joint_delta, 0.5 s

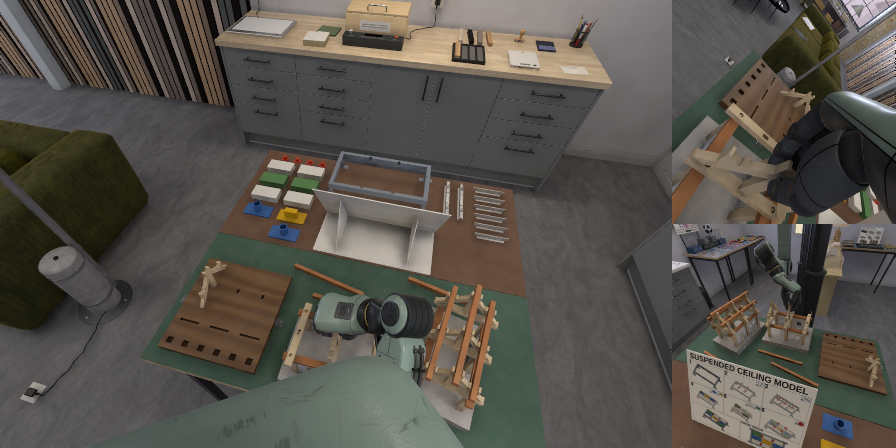R joints -58 -6 128 40 -103 -74, 150 364 203, 9 20 -98, -82 57 5, 7, tips 19 42 148, 31 67 150, 8 69 150, -13 52 67. Torso joints 841. Base. Head 72 50. Camera 54 74 947, 20 61 -76, 95 -31 0

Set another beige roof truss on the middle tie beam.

R504494490503513488493t500505499i499497499m500497499r500500500 B500500500 E499500
